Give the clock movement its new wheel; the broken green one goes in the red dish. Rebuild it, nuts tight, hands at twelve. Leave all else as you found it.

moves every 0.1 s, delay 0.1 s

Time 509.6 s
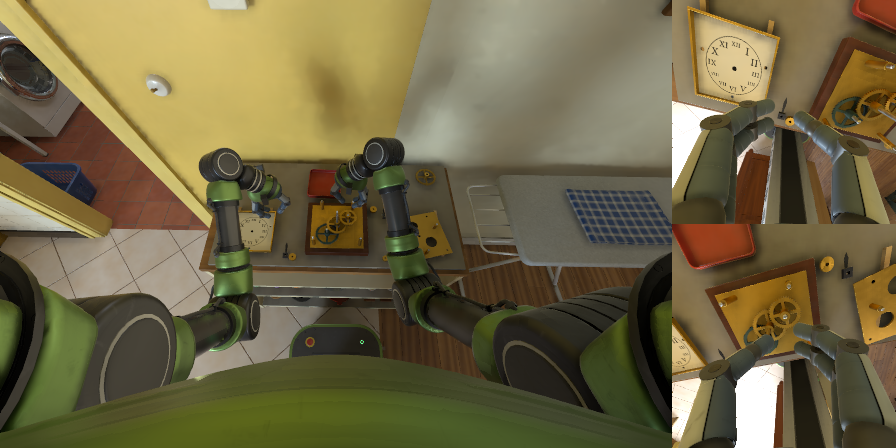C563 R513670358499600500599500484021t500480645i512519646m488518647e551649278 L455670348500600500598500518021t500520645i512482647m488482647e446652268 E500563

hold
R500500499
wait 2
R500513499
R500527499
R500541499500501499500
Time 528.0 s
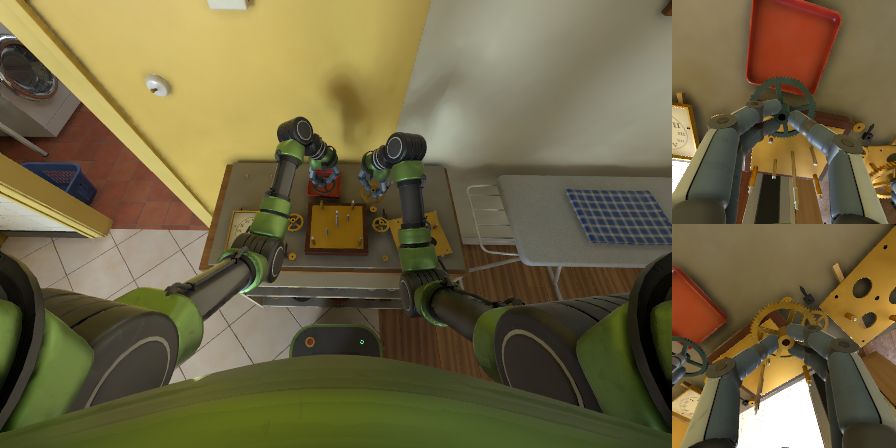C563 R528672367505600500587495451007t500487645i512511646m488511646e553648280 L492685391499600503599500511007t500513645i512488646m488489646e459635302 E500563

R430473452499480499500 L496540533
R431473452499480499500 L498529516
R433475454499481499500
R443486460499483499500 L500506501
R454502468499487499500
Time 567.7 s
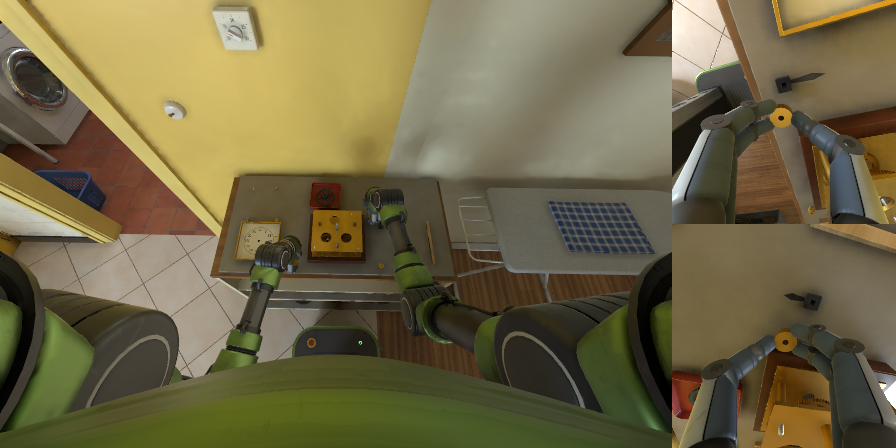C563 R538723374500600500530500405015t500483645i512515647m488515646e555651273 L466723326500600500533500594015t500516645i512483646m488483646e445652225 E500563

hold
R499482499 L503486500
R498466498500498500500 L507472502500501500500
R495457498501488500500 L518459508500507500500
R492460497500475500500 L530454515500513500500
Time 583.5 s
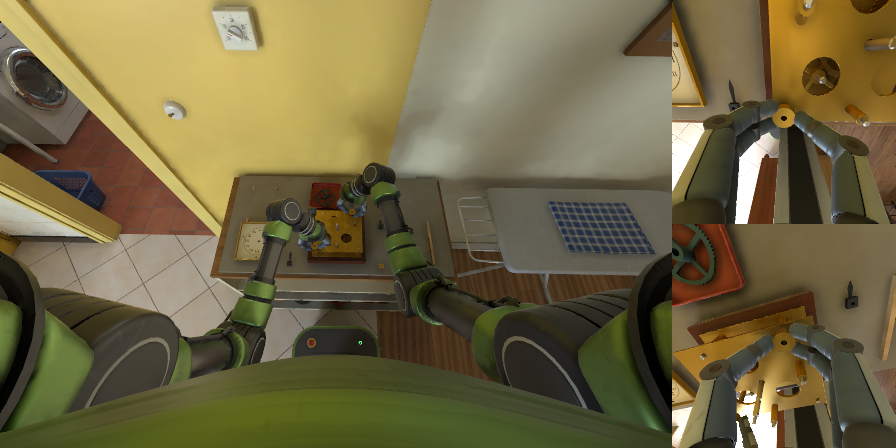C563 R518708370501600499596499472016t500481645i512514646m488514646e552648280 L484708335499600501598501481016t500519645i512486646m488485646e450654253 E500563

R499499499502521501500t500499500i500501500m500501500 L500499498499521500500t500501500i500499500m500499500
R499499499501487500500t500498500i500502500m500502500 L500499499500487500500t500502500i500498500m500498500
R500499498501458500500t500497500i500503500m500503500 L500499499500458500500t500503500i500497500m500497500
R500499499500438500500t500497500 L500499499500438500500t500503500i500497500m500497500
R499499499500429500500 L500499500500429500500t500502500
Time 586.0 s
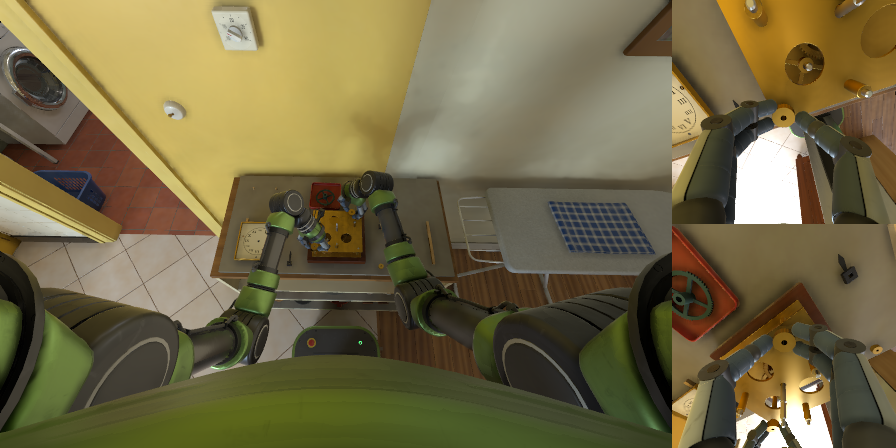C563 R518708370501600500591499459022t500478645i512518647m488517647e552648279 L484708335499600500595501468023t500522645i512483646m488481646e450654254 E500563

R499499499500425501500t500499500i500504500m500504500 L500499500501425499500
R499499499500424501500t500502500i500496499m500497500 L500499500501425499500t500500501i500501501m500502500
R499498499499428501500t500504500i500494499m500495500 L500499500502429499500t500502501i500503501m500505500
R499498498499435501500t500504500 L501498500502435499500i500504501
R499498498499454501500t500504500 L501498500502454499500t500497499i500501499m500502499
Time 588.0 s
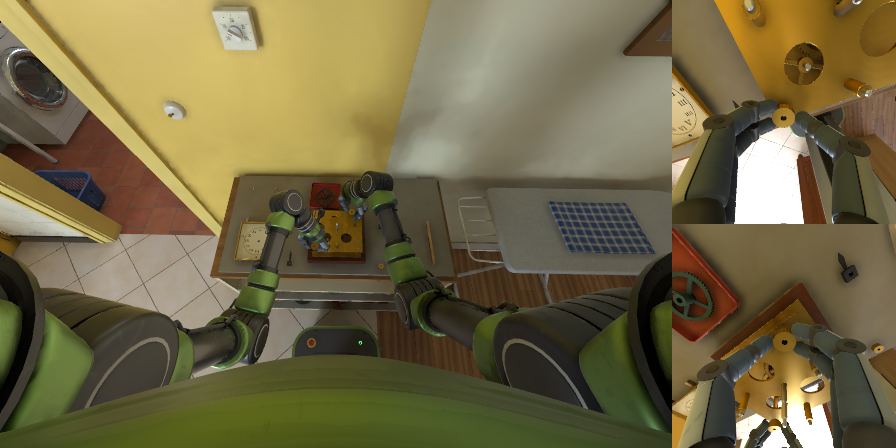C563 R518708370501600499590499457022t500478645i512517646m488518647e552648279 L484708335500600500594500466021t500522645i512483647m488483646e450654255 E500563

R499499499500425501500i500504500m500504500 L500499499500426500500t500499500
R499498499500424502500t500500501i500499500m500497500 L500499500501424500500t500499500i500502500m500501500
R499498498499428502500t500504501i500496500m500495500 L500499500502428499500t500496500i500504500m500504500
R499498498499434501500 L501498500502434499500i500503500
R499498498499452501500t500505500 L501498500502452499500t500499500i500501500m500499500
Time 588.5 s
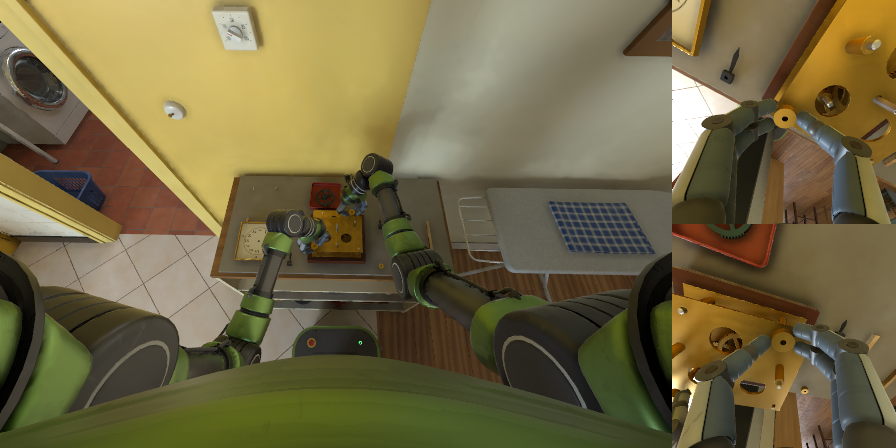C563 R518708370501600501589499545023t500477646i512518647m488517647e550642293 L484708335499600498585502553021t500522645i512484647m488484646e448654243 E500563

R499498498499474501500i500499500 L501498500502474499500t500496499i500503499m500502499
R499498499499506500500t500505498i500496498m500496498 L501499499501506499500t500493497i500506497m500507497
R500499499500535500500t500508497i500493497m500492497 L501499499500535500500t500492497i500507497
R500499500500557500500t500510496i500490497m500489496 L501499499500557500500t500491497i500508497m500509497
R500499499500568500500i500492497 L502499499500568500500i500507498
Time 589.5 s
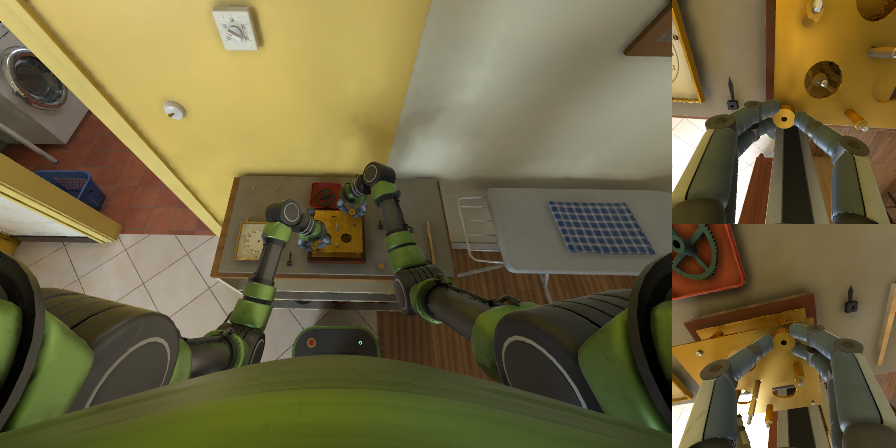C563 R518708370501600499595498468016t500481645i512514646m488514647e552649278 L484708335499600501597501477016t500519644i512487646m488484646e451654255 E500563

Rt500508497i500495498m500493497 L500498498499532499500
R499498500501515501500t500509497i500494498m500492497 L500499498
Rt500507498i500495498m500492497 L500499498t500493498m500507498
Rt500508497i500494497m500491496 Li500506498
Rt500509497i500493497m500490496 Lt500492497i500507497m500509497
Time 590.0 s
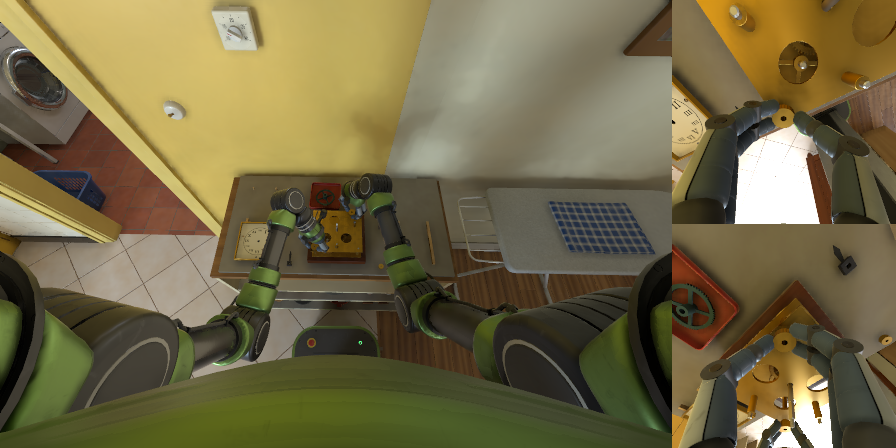C563 R518708370500600499577500436016t500482645i512514646m488515647e552650274 L485708335501600500582500443016t500519644i512486646m488484647e452653260 E500563

L500499499500500500500
hold
hold
hold
hold
L500499499500500500500
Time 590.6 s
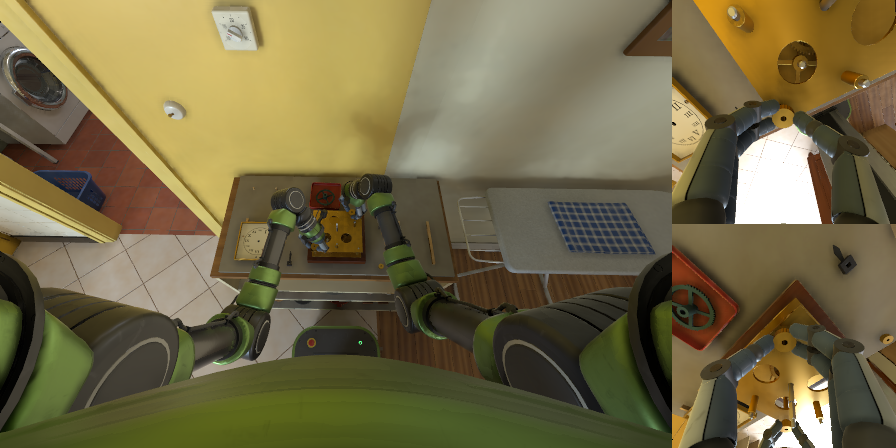C563 R518708370500600500577500436015t500482645i512514646m488514647e552650274 L485708335501600500582499442016t500518644i512487646m488484647e452653261 E500563

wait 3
R500498499500498500500t500505498i500495498m500494497 L500499498500497500500t500495499i500504499m500506498
R500498499500492500500t500501500i500499500m500498500 L500499498500491501500t500499500i500501500m500501500
R500499499500473499500t500499500i500501500m500501500 L500499498500472501500t500501500i500499500m500499500
R500499498500452499500t500498500i500502500m500502500 L500499498501452501500t500502500i500498500m500498500
R500499498500436500500t500497500i500503500m500503500 L500499499501436500500t500503500i500497500m500497500
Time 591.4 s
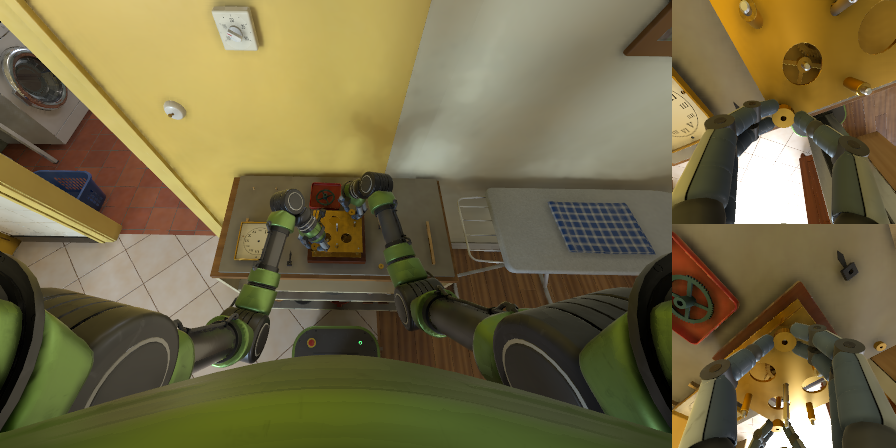C563 R518708370501600499585499448018t500481645i512516647m488516647e552650275 L485708335500600500590500456018t500520645i512486646m488483647e451654259 E500563

R500499498500427501500t500497500i500504500m500504500 L500499499501428500500i500497500
R499499498500425502500t500497500 L500499499501424499500
R499498499499425502500t500504500i500496500m500496499 L500499500501424499500t500497500i500503500m500505499
R499498499499429501500 L500499500502429499500
R499498498499438501500m500495500 L501498501502438499500t500496501m500505500
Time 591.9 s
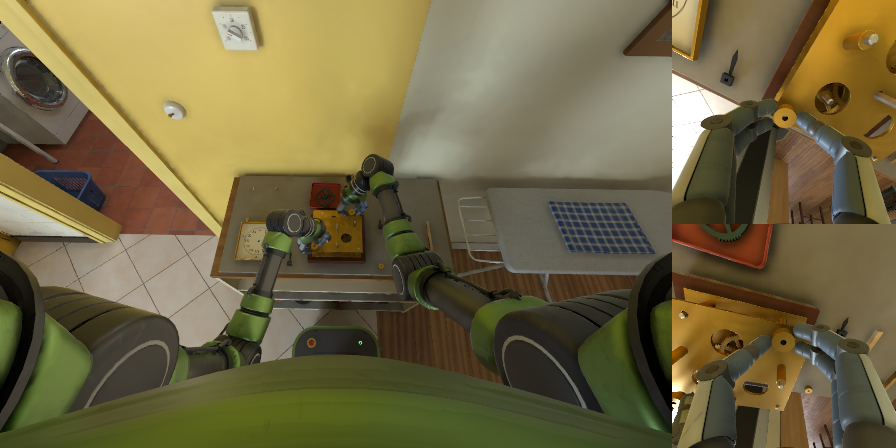C563 R518708370501600501587499550020t500479646i512516647m488516646e549641294 L484708335499600498582502558020t500521645i512485646m488483646e447654242 E500563

R500498498499458501500t500501500i500500499m500499500 L501498501502459499500t500498499i500501499m500501499
R500498498499483501500t500505498i500496498m500498499 L501498500502483499500t500494497i500503498m500504498
R500499499500515500500t500509496i500492497m500495497 L501499499501515499500t500492496i500506497m500508496
R500499499500542500500t500509496m500493497 L501499498500542500500i500506498m500510497
R500499499500561500500t500509497i500491497m500492497 L501499498500561500500t500493498i500506498m500510497
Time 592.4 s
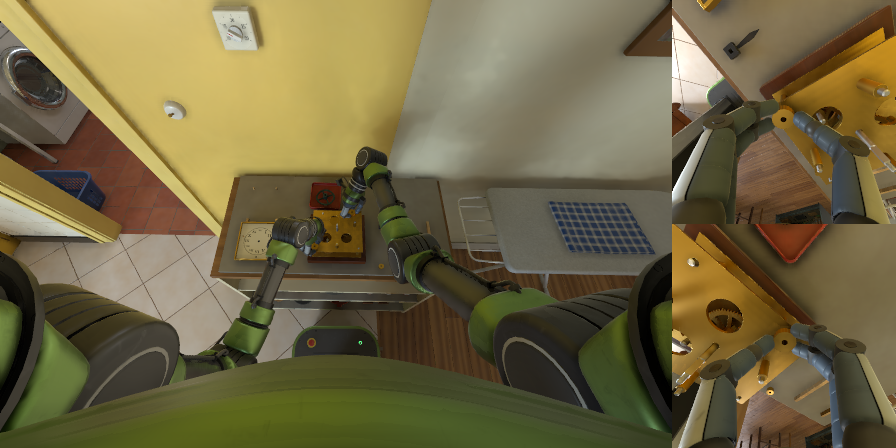C563 R518708369501600500577499564016t500482644i512515646m488515646e549639296 L484708335499600499571501571016t500519644i512487645m488484646e447654240 E500563

R500498499500571500500 L502498498500570499500t500494499i500504499m500507498
R500498499500574501500i500493498m500493498 L502498498500574499500t500494499i500502500m500505498
R500498499501575501500 L502499498500576498500t500493498m500506498
R500498499501571501500 L501499498500572498500t500492497i500504498m500507497
R500498500501564501500t500508497i500495498m500495498 L501499497500564499500t500493498i500504499m500506498
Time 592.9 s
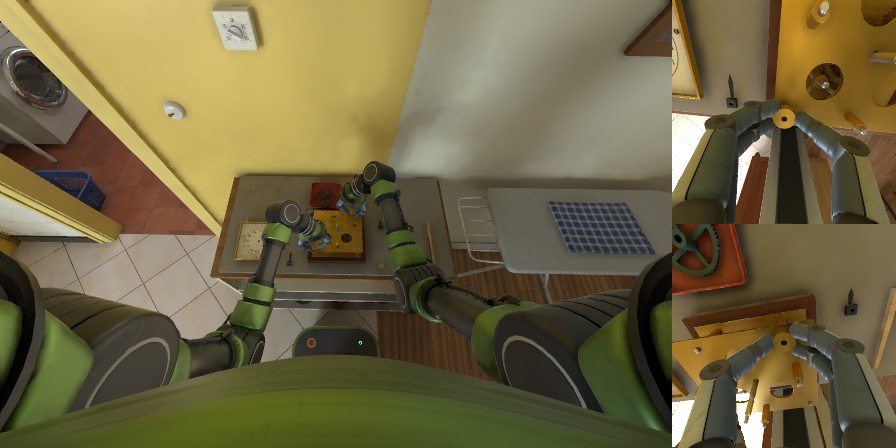C563 R518708370501600499596498471016t500481645i512514646m488514646e552648280 L484708335499600501598501481016t500519644i512487646m488485646e450654253 E500563

R500498500501544501500t500503499i500498499m500498499 L500498497499544499500t500498499i500501499m500502499
R499498499501520501500t500499500i500501500m500501500 L500498497499521500500t500501500i500499500m500499500
R500499499501487500500t500498500i500502500m500502500 L500499498499487500500t500503500i500498500m500498500
R500499498500458500500t500497500i500503500m500503500 L500499499500458500500t500503500i500498500m500497500
R500499498500438500500t500497500 L500500499500438500500m500498500
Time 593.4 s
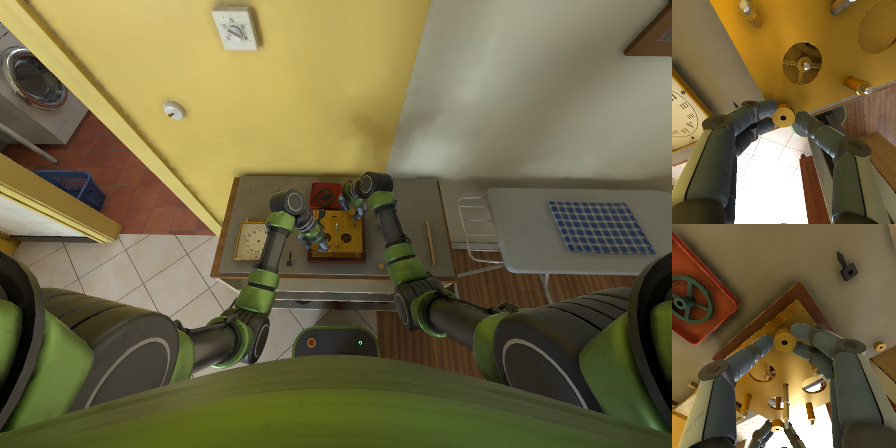C563 R518708370501600499588499453021t500479645i512517646m488517646e552649277 L484708335500600500592500462021t500522645i512484646m488482646e451654257 E500563

R499499499500429501500i500502500 L500499500500429500500t500500501i500499500
R499499499500425501500 L500499500500425500500t500499500i500499500
R499498499500425501500t500502500i500498500m500497500 L500499500501424500500t500499500i500499500m500503500
R499498499499429501500t500504500i500496500m500496500 L501498500502428499500t500499500m500504500
R499498498499436501500 L501498501503436499500t500501500m500504500
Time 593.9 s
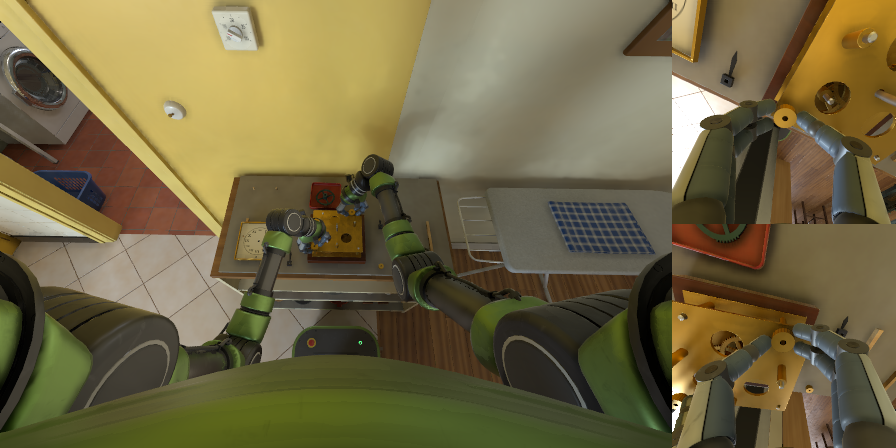C563 R518709370501600501588498548021t500479645i512517646m488516646e550642293 L484708335498600498583502556022t500522645i512482646m488483646e448654243 E500563

R499498498499456501500t500499500i500501500m500501500 L501498501503457499500t500499500i500501500m500501500
R499498498499479501500t500503499i500498499m500498499 L501498500502480499500t500495499i500504499m500502499
R499498499499512501500t500507498i500494498m500495498 L501499499501512499500t500491497i500507498m500505498
R500499499500540500500t500509497i500492498m500492498 L501499498500540500500
R500499499500560500500m500492497 L501499498500560500500t500495498i500504499
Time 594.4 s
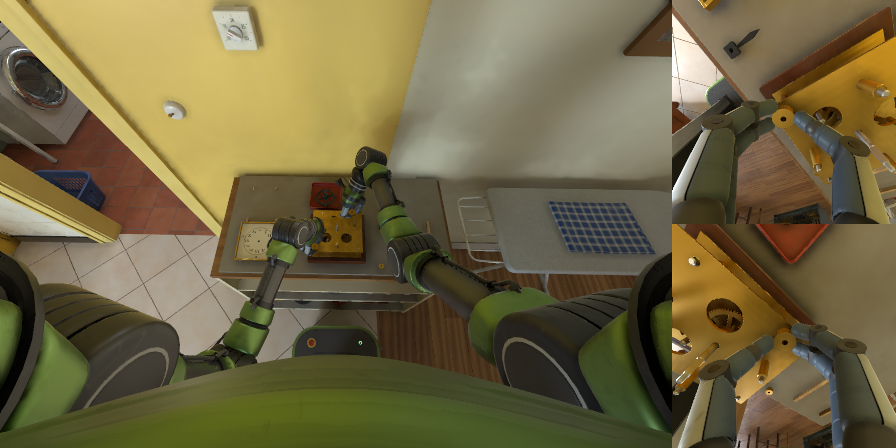C563 R518708369501600500576499565017t500481644i512516646m488515646e549639297 L484708335499600500570501572017t500519644i512485645m488484646e447654240 E500563

R500499499500570500500t500509497i500492497m500492497 L501499498500570500500
R500499499500574501500i500493498m500493498 L501499498500574499500t500494498
R500499499500575501500 L501499498500576498500t500492498i500504499m500505498
R500499499501572501500 L501499498499572498500t500491497
R500499499501565501500t500508497i500495498m500494498 L501499498499566499500t500492498
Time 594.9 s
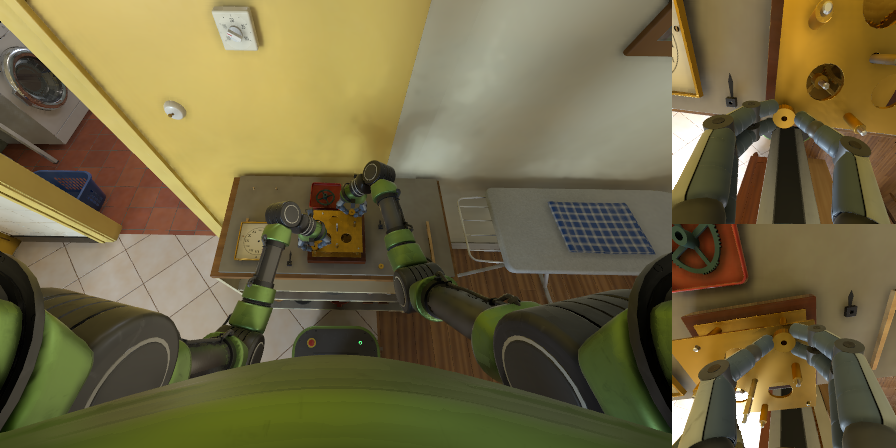C563 R518708370501600499596498473016t500481644i512515646m488514646e552648281 L484708335499600501598501483017t500520644i512486646m488485646e450654253 E500563

R499499499501546501500t500503499i500498499m500498499 L500499498499546499500t500497499i500502499m500502499
R499498499501523501500t500499500i500501500m500501500 L500499498499524499500t500501500i500499500m500499500
R499499499501491500500t500498500i500502500m500502500 L500499498499490500500t500503500i500498500m500498500
R500499499501461500500t500497500i500503500m500503500 L500499499500461500500
R500499498500440500500 L500499499500439500500
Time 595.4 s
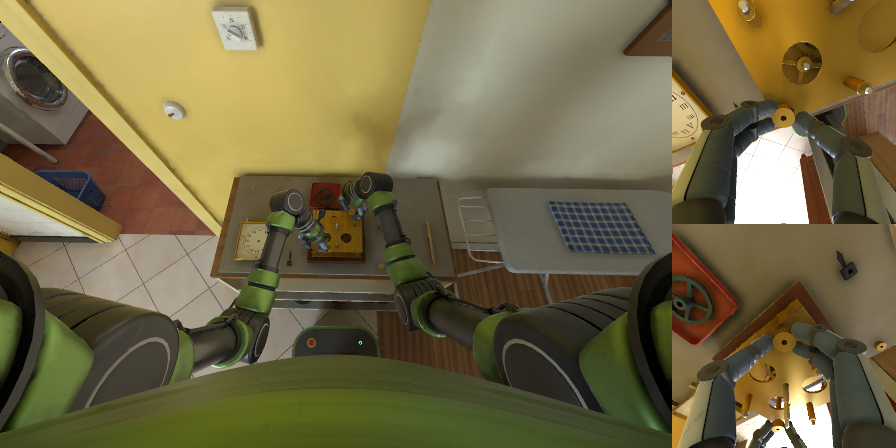C563 R518708370501600499587499452021t500479645i512517646m488517646e552649277 L484708335500600500592500460022t500522644i512483646m488482646e451654257 E500563

R499498499500429501500 L500499500500429500500t500499500
R499498499500425501500i500503500m500504500 L500499500500426500500i500496500m500497500
R499498499500424501500t500500501i500498500m500498500 L500499500501425500500t500500501i500501501m500501501
R499498499499428501500t500503501i500496500m500495500 L501498500502429499500t500501501i500500501m500500501
R499498498499435501500m500495500 L501498500502435499500t500497499i500504499m500504499
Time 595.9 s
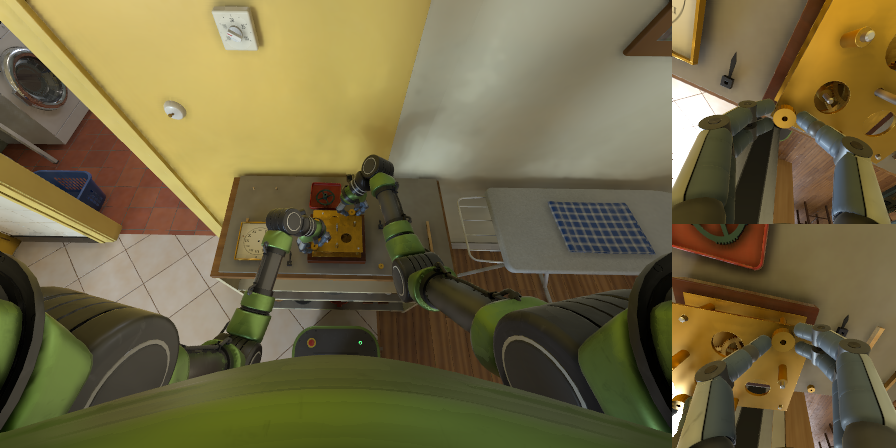C563 R518708370501600501588498547023t500478645i512518646m488517646e550642293 L484708335498600498584502555023t500522645i512483647m488482647e448654243 E500563

R499498498499454501500t500504500i500496500 L501498500502454499500t500491497i500507497m500508497
R499498498499477501500t500502500i500499500 L501498500502477499500t500490497i500508497m500508497
R500499499499509500500t500505498i500496499m500496499 L501499499501509499500
R500499499500537500500t500509496i500492497m500493497 L501499498501537500500m500507498
R500499499500558500500t500510496i500491497m500492497 L501499498500558500500
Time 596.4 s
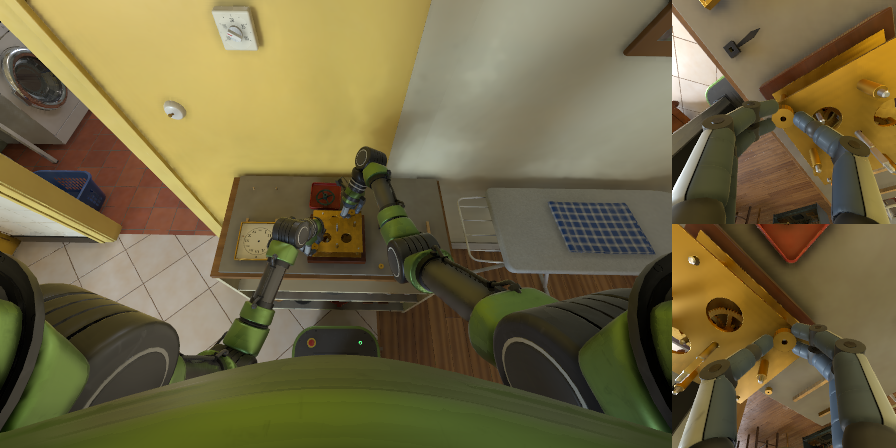C563 R518708369501600500575499566018t500481645i512516647m488515647e548639297 L484708335500600499569501573016t500519644i512486645m488485645e447654240 E500563

R500499499500570500500m500491497 L501499498500569500500
R500499499500574501500t500510497i500492497 L501499499500574499500t500492498i500505499
R500499500501576501500 L501499499500576498500
R500499500501572501500 L501499498500573498500
R500498500501566501500t500509497i500493498m500493498 L500499498499567499500t500493498m500504499
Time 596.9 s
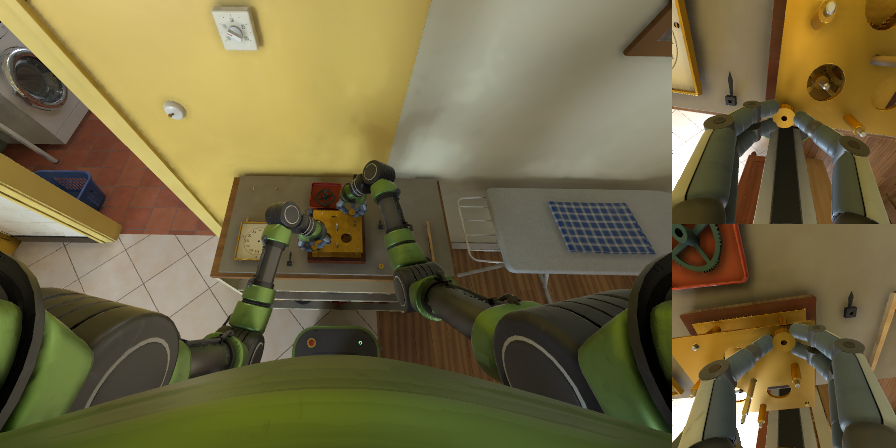C563 R518709370502600499599498485017t500481645i512515646m488514646e552646284 L484708335499600500600501494015t500519644i512487645m488486645e449654250 E500563

R499498500501548501500t500504499i500497499m500497499 L500499498499549499500t500497499i500502499m500502499
R499498500501526501500t500499500i500501500m500501500 L500499498499526499500t500501500i500500499m500499500
R499499499501494501500t500498500i500502500m500501500 L500499499499494500500t500502500i500498500m500498500
R500499498501463500500t500497500i500503500m500502500 L500499499500463500500t500503500i500498500m500497500
R500499498500441500500t500497500m500502500 L500499500500441500500
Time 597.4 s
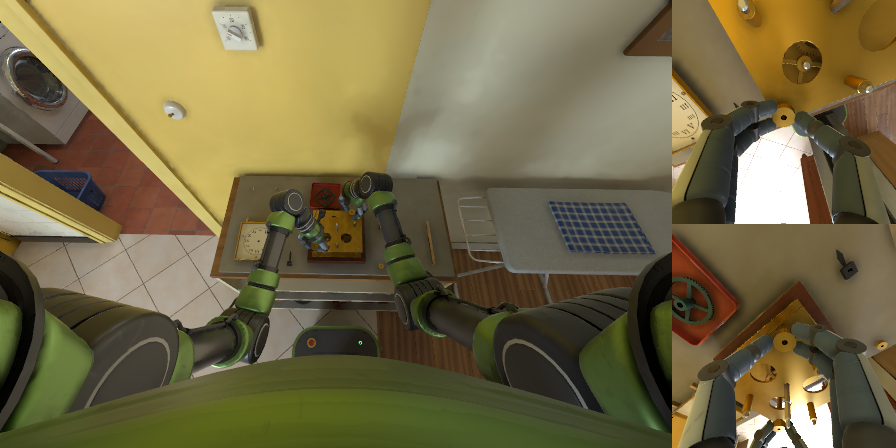C563 R518708370501600499587499450022t500478645i512517646m488517647e552649277 L484708335500600500591500459020t500521645i512484646m488484646e451654258 E500563

R499499499500430500500 L500499499500430500500i500499500
R499499499500426501500t500499500i500503500m500504500 L501499500501425500500
R499499499500425502500t500501500i500499500m500498500 L501499500501424500500t500500501i500499501m500499501
R499498498499428502500t500504500i500495500m500495500 L501499500502428499500t500497501i500503501m500503501
R499498498499433501500i500495500 L501498500502434499500
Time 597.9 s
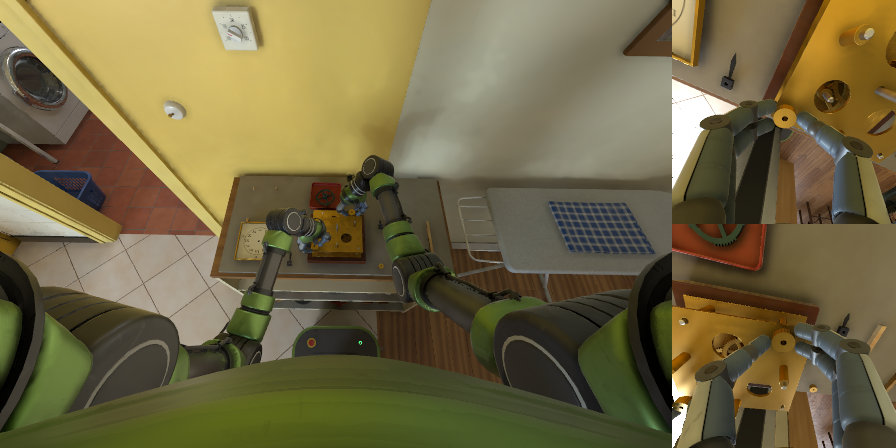C563 R518709370501600501590499544023t500478645i512518647m488517647e550642293 L484708335498600498585502553022t500522645i512483646m488482646e448654243 E500563

R499498498499451501500t500504500i500496500 L501498500502452499500t500499500i500499500m500499500
R499498498499474501500t500502500m500499500 L501498500502474499500t500497499i500501499m500501499
R499498499499506500500t500503499i500497499m500496499 L501499500501506499500t500494497i500503498m500505498
R500499499500535500500t500506497i500493497m500493497 L501499499501535500500t500496498i500503499m500505498
R500499499500557500500t500509496i500491496m500490496 L501499498500557500500t500498499m500503499
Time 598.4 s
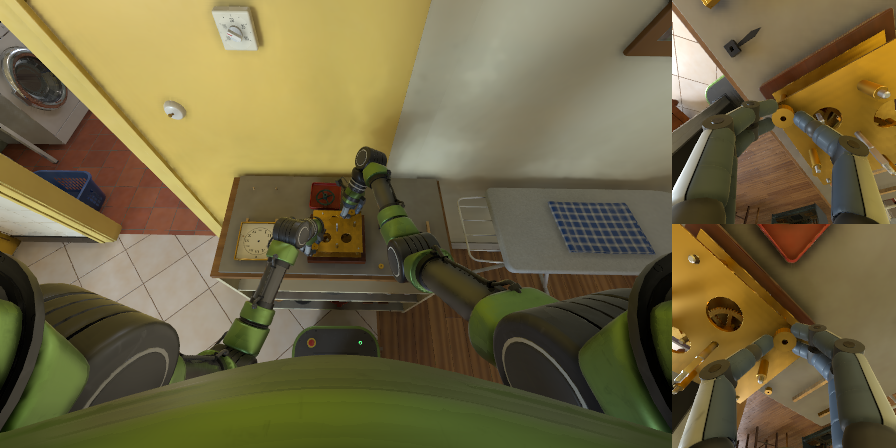C563 R518708370501600500574500567017t500481645i512515647m488515647e548639297 L484708335499600499567501574017t500519644i512485646m488484646e447654240 E500563

R500499499500569500500t500507498i500493498m500491497 L501499498500569499500t500497499m500503499
R500498499500574500500t500505499i500496499m500494498 L501499499500574499500t500495499i500502499m500503499
R500498499501575501500t500506499i500495499m500493498 L501499499500576498500
R499498499501572501500t500506498i500496499m500494498 L501498499500573498500t500494498i500503499m500504499
R499498499501567501500i500497499 L500498498500568498500
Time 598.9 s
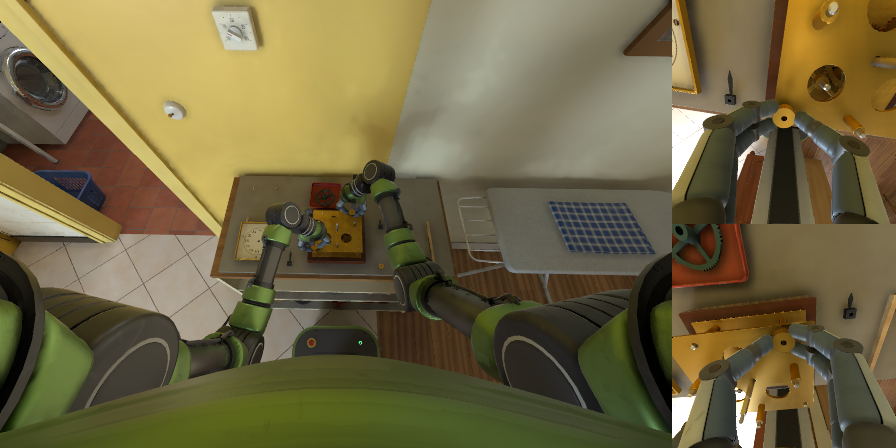C563 R518709370501600499597498477016t500481645i512514646m488514647e552648281 L484708335499600500599501486017t500519645i512486645m488484646e450654253 E500563

R499498500501551501500m500495498 L500498498500552499500
R499498500501531501500 L500498498499532499500
Li500504499
hold
R500498499501502500500i500495498m500492497 L500499499
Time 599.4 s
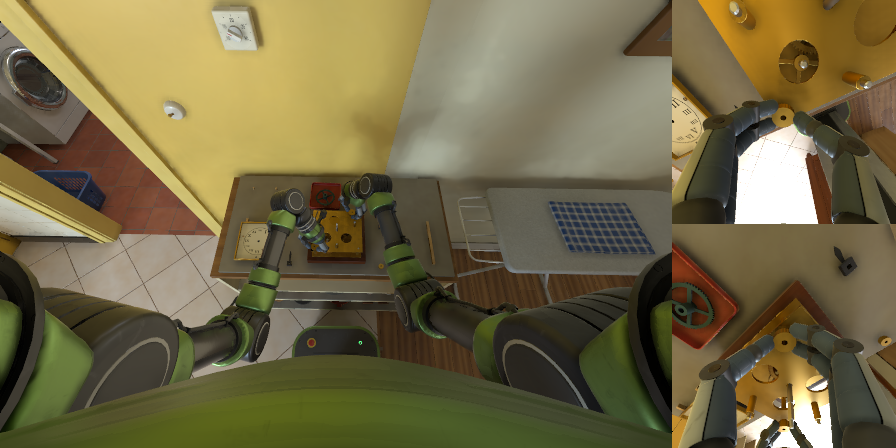C563 R518708370500600499577499437016t500482644i512515647m488515647e552650275 L484708335500600500582500443017t500519644i512485646m488484646e451653260 E500563

Rt500506498i500494498 Lt500494498i500506498m500505498
Rt500507497i500493497m500491496 Lt500493498m500506498
Rt500504499i500496498m500493498 Lt500495499i500504499m500504499
R500498500500499500500t500502499i500498499m500497499 L500499499501499500500t500498500i500502500m500502500
R500498499500497500500t500499500i500501500m500501500 L500499499501497500500t500501500i500499500m500499500
R500499499500482500500t500498500i500502500m500502500 L500499499500482500500t500502500i500498500m500498500
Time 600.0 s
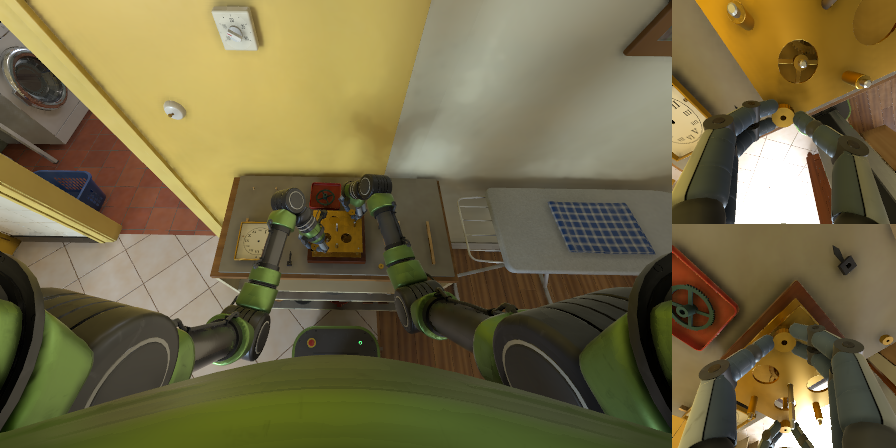C563 R518708370500600500577500436016t500481644i512515646m488515647e552650274 L484708335500600500582500443017t500519645i512485646m488484646e452653260 E500563

R500499499500461500500t500497500i500503500m500503500 L500499499500460500500t500503500i500497500m500497500
R500500498500441500500t500497500i500503500m500503500 L500500499500441500500
R499500498500430500500 L500500499500430500500
R499499498500426501500 L500499500500426500500t500499500i500498500m500498500
R499498499500425501500t500499501 L500499500501425500500t500501501i500500501m500501500
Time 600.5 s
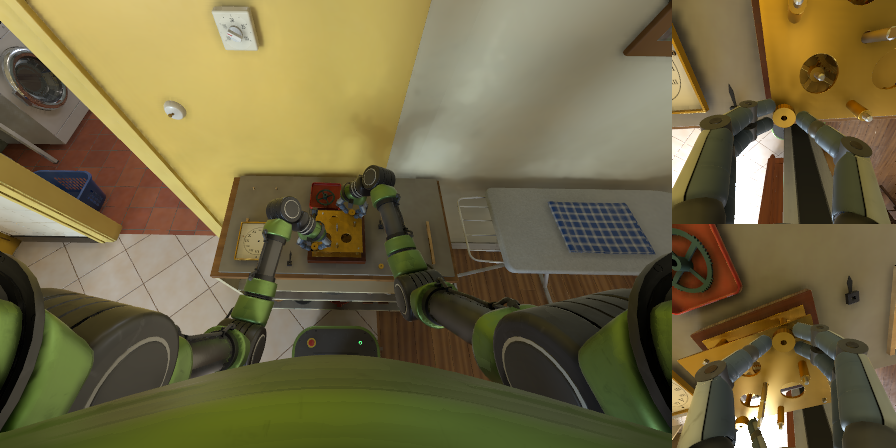C563 R518709370502600500600498493024t500477645i512519647m488519647e551646285 L484708335499600499600501503023t500522645i512482646m488481647e449654249 E500563

R499498499499427501500t500503501i500495500m500495500 L500499500501428499500t500497501i500504500m500505500
R499498498499433501500 L501499499502433499500t500496500m500505500
R499498498499449501500t500505500i500496500 L501498500502450499500t500499500i500501500m500501500
R500498498499472501500t500505500i500499500 L501498500502472499500t500497498i500502499m500501499
R500498498499502500500t500501499i500498499m500497499 L501498499501503499500t500494497i500504498m500505497
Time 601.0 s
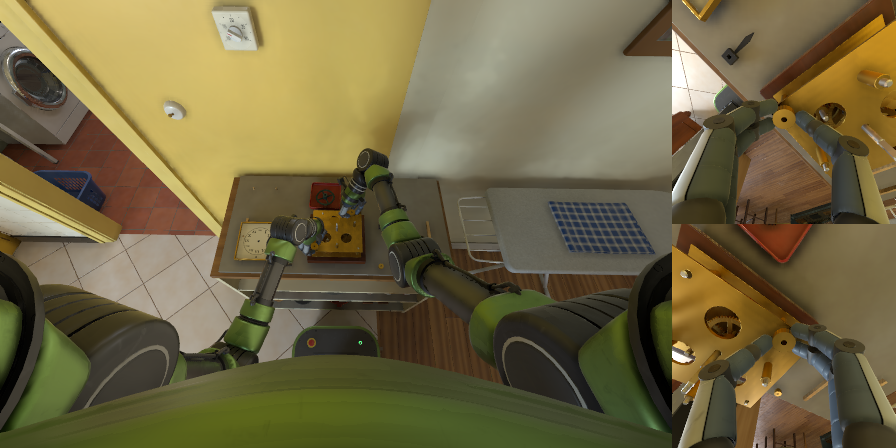C563 R518709369500600501568499573018t500480646i512516647m488515647e548638299 L484708335499600499561501579020t500521646i512484647m488482647e446654239 E500563

R500499499500532500500t500504498i500494498m500494498 L501499498500532500500t500494498m500506498
R500499499500555500500t500508497i500491497m500491497 L501499498500555500500t500498499i500502499m500503499
R500499499500568500500m500491496 L501499498500568500500t500496499m500503499
R500499499500574501500t500509497 L501499498501574499500t500495499i500502500m500504499
R499498499500575501500t500510496m500492496 L501499498500576498500t500493498i500502499
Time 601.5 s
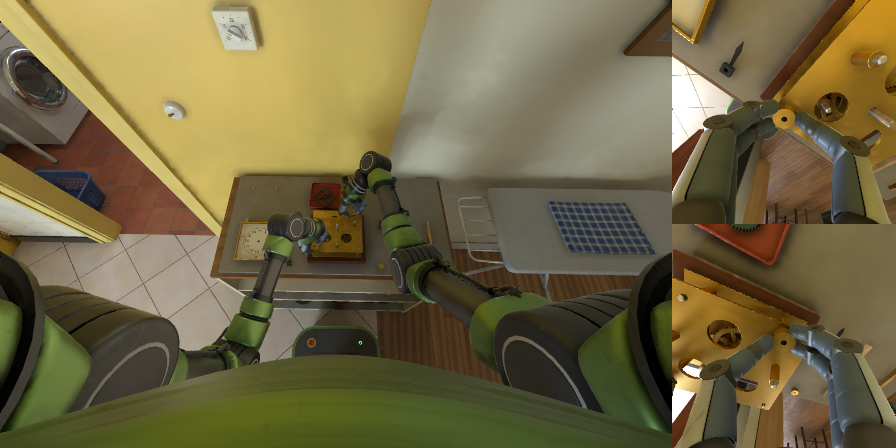C563 R518709369501600500592499539016t500481645i512514646m488514647e550642292 L484708335499600499588502548017t500520645i512486645m488484646e448654243 E500563

R499498499501573501500m500492497 L501499498500573498500t500492498i500503499m500504499
R499498499501568501500 L501499498499568499500t500492497i500504498m500505498
R499498500501553501500t500505499i500496499m500496499 L500498498499553499500t500496498i500502499m500503499
R499498500501531501500t500500501i500499500m500499500 L500498498t500501500i500500501m500501500
R500498499501500501500t500498500i500501500m500501500 L500498498499501500500t500502500i500499500m500499500
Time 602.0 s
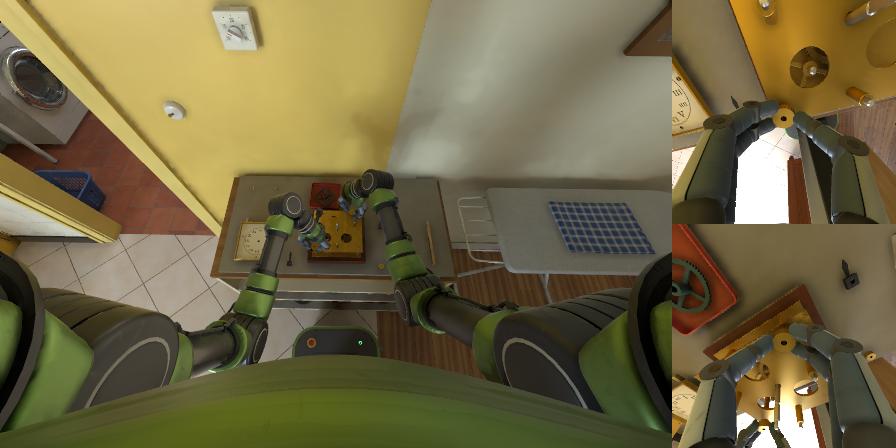C563 R518709370501600499585499447016t500481645i512514646m488514647e552649276 L484708335500600501590501456016t500519644i512486645m488484646e451654257 E500563

R500499498501469500500t500497500i500502500m500502500 L500499499500469500500t500503500i500498500m500497500
R500499498500445500500t500496499i500503499m500503499 L500500500500445500500t500503500i500498499
R499499499500431500500i500503500 L500500499500431500500t500501501
R499499499500426501500t500498500i500503500 L500499500500426500500t500499500i500499500
R499498499500424501500t500500501i500504500m500504500 L500499500501424500500
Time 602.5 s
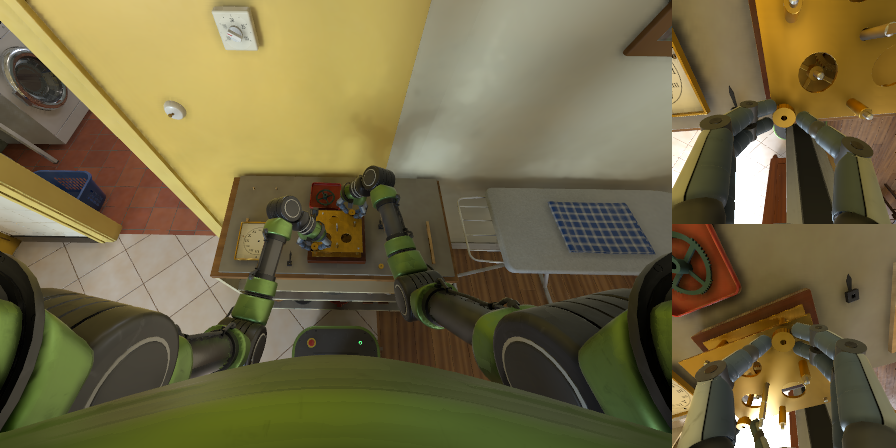C563 R518709370502600500600498491024t500477645i512518647m488518646e551646285 L484708335499600499600501500023t500522645i512483645m488481646e449654249 E500563

R499498498499427501500t500507501i500496500m500496500 L501498500502427499500t500501500i500502501m500504500
R499498498499432501500t500501500i500497500m500498500 L501498500502432499500i500503501
R499498498499447501500t500504499i500493499m500494499 L501498500503448499500m500504501
R500498498499469501500t500507497i500493498m500493498 Lt500498500i500501500m500501500
R500498499499499501500 L501499500501499499500t500494499i500503499m500503499
